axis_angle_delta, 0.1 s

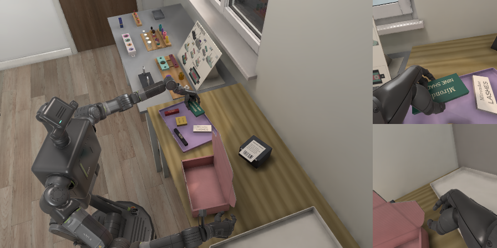R 703 -173 1085, 22 81 -55, 97 -26 0, 14, tips 15 26 124, 15 67 125, 7 43 74, -10 40 66, -22 39 59. L 517 597 963, 27 -38 -88, -81 -59 0, 40, tips 15 -9 125, 15 -84 126, 7 -45 63, -10 -42 56, -22 -42 51. Base. Camera 590 -699 2304, -6 65 -76, 100 7 -2

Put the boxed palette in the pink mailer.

right position: 0.0 0.0 0.0; gripper: 1.4; thumb: -0.1 0.0 0.0; index: 0.0 0.0 0.0; middle: 0.0 0.0 0.0; ring: 0.0 0.0 0.0; little: 0.0 0.0 0.0
left position: 0.1 -1.1 0.2; rotation: -0.41 -0.90 -0.17 0.1; gripper: 2.5; thumb: 0.1 -1.5 -0.1; index: 0.1 1.4 -0.1; middle: 0.0 0.0 0.0; ring: 0.0 0.0 0.0; little: 0.0 0.0 0.0
base: 0.0 0.0 0.0
